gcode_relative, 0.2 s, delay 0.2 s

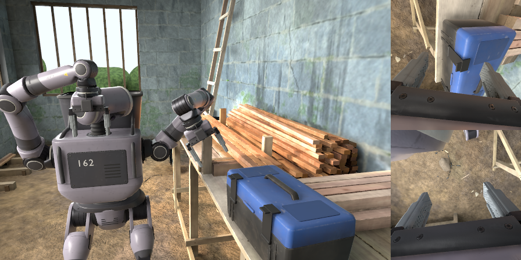R 279 11 337, 0 0 -100, 0 100 0, 94. L 342 419 244, 11 48 -87, 2 87 49, 94. Camera 1208 179 552, -95 20 -23, 20 98 0

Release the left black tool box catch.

T2 G91 G1 X10.8 Y-4.4 Z-9.5 A8.2 B-1.4 C-1.0 S94.0
